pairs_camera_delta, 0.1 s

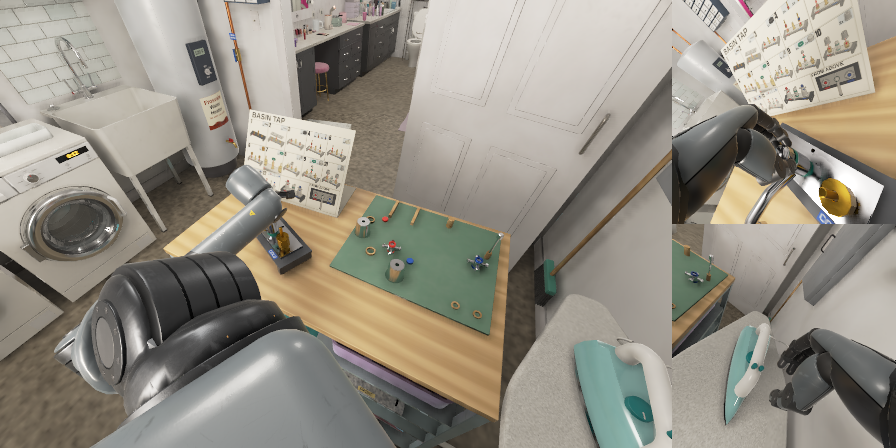R 525 302 315, 0 71 71, 69 -51 51, 34, tips 17 21 123, 26 72 125, 6 72 125, -15 72 121. L -195 -27 794, -1 69 72, 18 71 -68, 20, tips 17 -31 123, 25 -65 124, 6 -70 124, -13 -40 61. Base. Head 54 45. Camera 1545, 0 -71 -71

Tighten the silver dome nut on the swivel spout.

R: position x=+0 y=-1 z=+0 rotation rx=+0.0 ry=+0.1 rz=+0.0 grip=+1 thumb thumb_x=+0 thumb_y=+0 thumb_z=+0 index index_x=+0 index_y=+0 index_z=+0 middle middle_x=+0 middle_y=+0 middle_z=+0 ring ring_x=+0 ring_y=+0 ring_z=+0 | L: position x=-3 y=+1 z=-2 rotation rx=+0.5 ry=+20.1 rz=+20.2 grip=-16 thumb thumb_x=+4 thumb_y=-34 thumb_z=-16 index index_x=-1 index_y=+17 index_z=-6 middle middle_x=+0 middle_y=+18 middle_z=-7 ring ring_x=+0 ring_y=+0 ring_z=-2 | base forward=+0 left=+0 turn_left=+0.0 | head pan=+0.1 tilt=+0.0
